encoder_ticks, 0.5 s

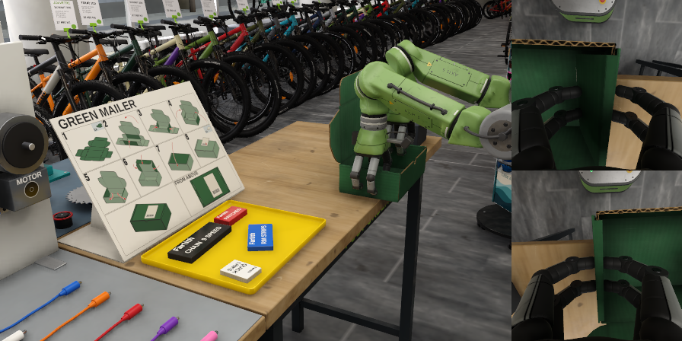R joints -12 4 37 70 123 144 46, 522 -107 882, 1 0 -100, 1 100 0, 5, tips 19 -7 129, 18 14 130, -18 14 130, -18 -7 129. L joints -12 3 35 70 128 138 50, 517 107 860, 0 0 -100, -2 100 0, 43, tips 19 31 136, 18 -27 130, -18 -28 132, -18 26 130. Torso joints 742. Base. Camera 106 1263 1341, 50 -80 -34, -85 -52 -4
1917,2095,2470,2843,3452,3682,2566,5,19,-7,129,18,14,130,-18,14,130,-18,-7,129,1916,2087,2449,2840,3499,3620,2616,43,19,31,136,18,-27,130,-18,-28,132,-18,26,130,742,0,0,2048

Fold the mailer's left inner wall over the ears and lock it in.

1917,2097,2465,2841,3454,3679,2570,0,19,3,122,18,-7,117,-18,-6,117,-18,15,113,1918,2089,2448,2838,3499,3620,2614,28,18,25,129,18,-18,128,-18,-20,129,-18,18,128,742,0,0,2048
